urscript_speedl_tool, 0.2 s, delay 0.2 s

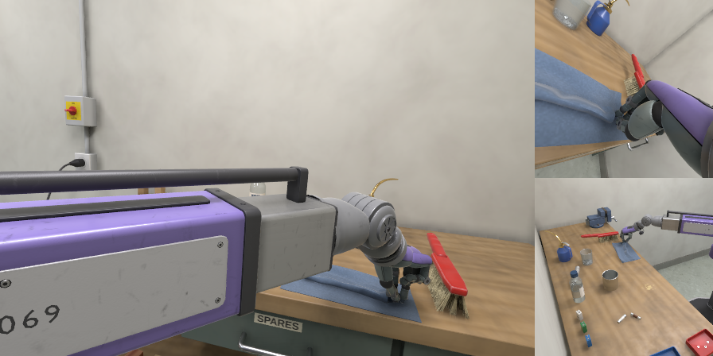R 263 281 469, 24 97 7, 72 -23 65, 0, tips 15 42 120, 24 54 121, 5 55 121, -8 29 69, -17 31 60. Camera 310, 1 16 99, 100 -7 0

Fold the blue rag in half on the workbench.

speedl(in_tool([-0.020, 0.016, -0.060, 0.00, 0.00, 0.00]), a=5)
rq_move(255)
set_thumb([0.000, 0.000, 0.000])
set_index([0.000, 0.000, 0.000])
set_middle([0.000, 0.000, 0.000])
set_ring([0.000, -0.002, -0.006])
set_little([0.000, 0.000, 0.000])
